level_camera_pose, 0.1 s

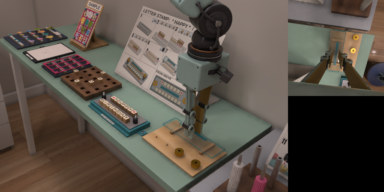R 170 561 752, 0 100 0, -76 0 -65, 24. Camera 615, 2 52 86, 100 -4 0
R542640438500600500424500435024

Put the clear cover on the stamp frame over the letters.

R542640438500600500424500435008
